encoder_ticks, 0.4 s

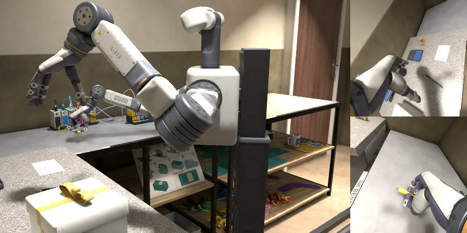R joints 53 32 -34 78 67 -74 4, 664 -187 39, -13 28 -95, 91 43 0, 0, tips 17 36 106, 19 53 108, 7 45 64, -10 42 57, -22 41 52. L joints 97 88 -53 108 91 -98 20, 420 460 315, 0 0 -100, -100 0 0, 96, tips 15 12 123, 21 -106 124, 4 -106 125, -13 -107 122, -28 -104 102. Torso joints 576. Base. Camera 38 1239 458, 11 -97 -22, -99 -12 0
2655,2417,1660,2932,2815,1201,2092,0,17,36,106,19,53,108,7,45,64,-10,42,57,-22,41,52,3157,3045,1446,3275,3086,938,2275,96,15,12,123,21,-106,124,4,-106,125,-13,-107,122,-28,-104,102,576,0,0,2048

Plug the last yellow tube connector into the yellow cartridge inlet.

2679,2465,1630,3012,2767,1176,2152,0,18,40,104,20,49,105,7,45,64,-10,42,57,-21,41,52,3157,3045,1446,3275,3086,937,2275,96,15,12,123,21,-106,124,4,-106,125,-13,-107,122,-28,-104,102,576,0,0,2048
